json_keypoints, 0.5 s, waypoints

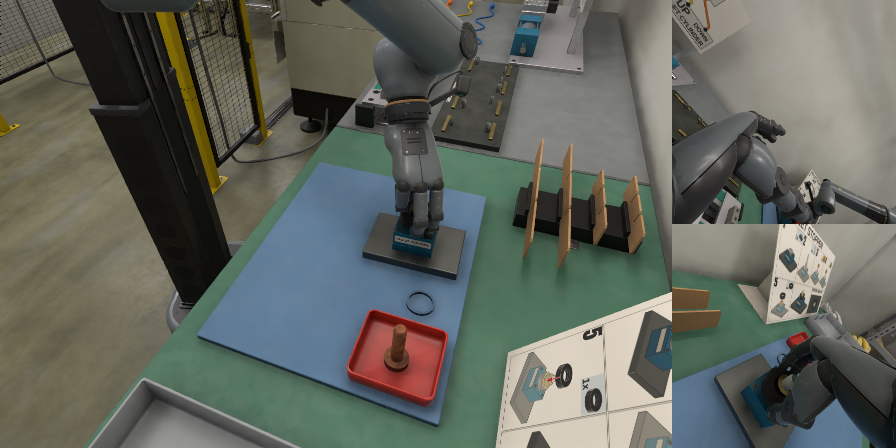R 512 -376 948, 1 0 -100, 16 -99 0, 48, tips 15 13 124, 26 79 124, 6 78 124, -13 41 58. L 424 214 1154, 4 -99 16, -100 -4 0, 96, tips 17 13 122, 29 -106 124, 6 -107 125, -18 -107 121. Base. Camera 445 -858 1379, -9 72 -69, 99 10 -3
{"right": {"points": [510.9, -375.4, 1067.5, 506.5, -341.8, 947.4, 517.3, -409.3, 947.6], "thumb": [15.4, 13.4, 123.7], "index": [26.5, 78.9, 124.4], "middle": [5.6, 77.9, 124.4], "ring": [-13.4, 41.4, 58.0]}, "left": {"points": [419.2, 332.3, 1134.6, 365.9, 211.7, 1154.3, 481.9, 216.3, 1154.3], "thumb": [16.8, 12.6, 122.0], "index": [29.1, -105.9, 123.5], "middle": [5.6, -106.9, 124.6], "ring": [-18.0, -107.0, 121.0]}, "base": [0.0, 0.0, 0.000]}

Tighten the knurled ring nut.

{"right": {"points": [510.4, -375.3, 1067.6, 532.0, -357.3, 947.9, 491.1, -392.0, 947.3], "thumb": [20.4, 45.4, 116.7], "index": [25.5, 62.6, 121.6], "middle": [5.6, 62.5, 120.4], "ring": [-13.3, 41.6, 57.7]}, "left": {"points": [419.0, 332.4, 1134.6, 365.6, 211.8, 1154.3, 481.5, 216.3, 1154.4]}}
